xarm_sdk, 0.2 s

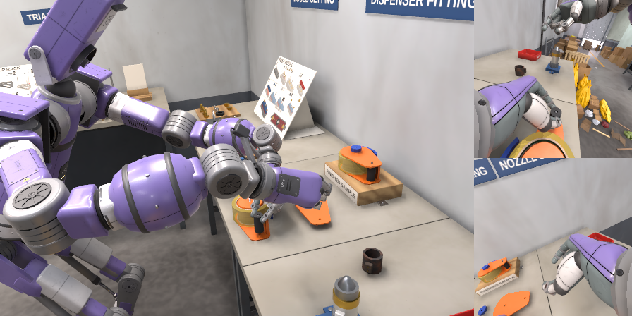R 698 -281 1008, 26 72 -64, 94 -34 0, 27, tips 15 17 124, 16 76 126, 6 43 74, -10 40 66. L 597 -138 861, -49 -45 -75, -68 73 0, 9, tips 15 -29 124, 16 -62 126, 6 -45 62, -10 -43 56. Camera 606 -928 1390, -6 91 -42, 100 3 -8
right.set_servo_cartesian([698.4, -280.8, 1008.5, 180.0, -50.2, 70.1])
right.set_gripper_position(241)
right.move_thumb(15.1, 17.5, 124.1)
right.move_index(15.5, 76.2, 125.5)
right.move_middle(6.2, 43.2, 74.4)
right.move_ring(-10.0, 40.4, 66.1)
left.set_servo_cartesian([596.7, -138.0, 861.0, -179.9, -41.7, -137.4])
left.set_gripper_position(82)
left.move_thumb(15.4, -29.3, 124.5)
left.move_index(16.0, -61.7, 125.7)
left.move_middle(6.4, -45.3, 62.4)
left.move_ring(-9.9, -43.0, 55.7)

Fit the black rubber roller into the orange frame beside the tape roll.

right.set_servo_cartesian([698.1, -280.8, 1008.9, 180.0, -50.2, 70.1])
right.move_thumb(15.0, 17.6, 124.6)
right.move_index(15.5, 76.1, 125.5)
right.move_middle(6.2, 43.2, 73.7)
right.move_ring(-9.8, 40.4, 66.7)
left.set_servo_cartesian([596.7, -138.0, 859.5, -179.9, -41.7, -137.2])
left.set_gripper_position(0)
left.move_thumb(16.3, -41.2, 121.5)
left.move_index(17.5, -50.1, 122.3)
left.move_middle(6.4, -45.3, 62.3)
left.move_ring(-9.9, -42.2, 56.2)
